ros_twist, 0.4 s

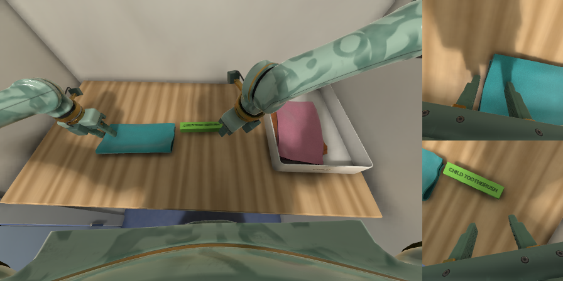R 430 -69 104, 26 20 -94, 61 -79 0, 56. L 472 372 21, 9 -14 -99, -3 -99 14, 44. Base. Camera 163 -2 485, 50 -2 -87, -3 -100 0

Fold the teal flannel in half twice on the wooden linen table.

right_twist: {linear: {x: 0.000, y: 0.000, z: 0.000}, angular: {x: 0.00, y: 0.00, z: 0.00}}
right_gripper: {position: 0.056}
left_twist: {linear: {x: 0.001, y: 0.003, z: -0.015}, angular: {x: -0.02, y: 0.00, z: 0.00}}
left_gripper: {position: 0.044}
cmd_vel: {linear: {x: 0.000, y: 0.000}, angular: {z: 0.000}}
